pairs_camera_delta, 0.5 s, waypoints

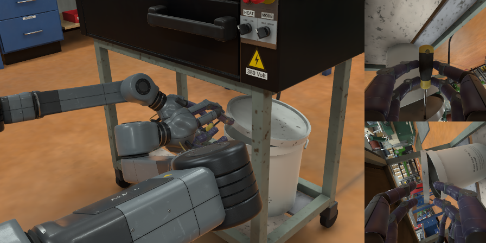R 103 13 1121, 82 -10 57, -25 83 50, 38, tips 22 -29 176, 22 29 176, -22 28 176, -22 -29 176. L 71 33 1332, 76 49 43, 8 -72 69, 26, tips 22 24 175, 22 -21 175, -22 -18 175, -22 20 175. Camera 931, -6 -90 -44

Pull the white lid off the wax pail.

R: position x=-1 y=+0 z=+0 rotation rx=+0.1 ry=-0.1 rz=+0.1 grip=+1 thumb thumb_x=+0 thumb_y=+0 thumb_z=+0 index index_x=+0 index_y=+0 index_z=+0 middle middle_x=+0 middle_y=+0 middle_z=+0 ring ring_x=+0 ring_y=+0 ring_z=+0 | L: position x=+1 y=-6 z=-3 rotation rx=-0.5 ry=+0.3 rz=-0.7 grip=-15 thumb thumb_x=+0 thumb_y=-23 thumb_z=-9 index index_x=-1 index_y=+37 index_z=-20 middle middle_x=-1 middle_y=+33 middle_z=-16 ring ring_x=-1 ring_y=-31 ring_z=-14
